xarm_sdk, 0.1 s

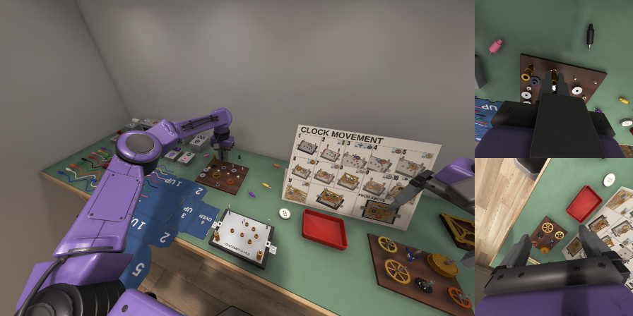R 370 -246 274, 0 0 -100, 69 72 0, 94. L 656 289 49, 0 0 -100, 0 -100 0, 11. Base. Head 20 40. Camera 130 29 547, 72 26 -65, 34 -94 0
right.set_servo_cartesian([369.8, -246.0, 273.5, 180.0, 0.1, 136.2])
right.set_gripper_position(850)
left.set_servo_cartesian([656.4, 288.8, 48.8, 179.8, 0.1, -0.1])
left.set_gripper_position(103)
base.move(0.0, 0.0, 0.0)
head.move(19.8, 40.4)

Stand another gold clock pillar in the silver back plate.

right.set_servo_cartesian([369.9, -246.1, 273.5, 180.0, 0.1, 136.2])
left.set_servo_cartesian([656.7, 288.5, 48.7, 179.8, 0.1, -0.1])
left.set_gripper_position(1)
base.move(0.2, 0.0, 0.0)
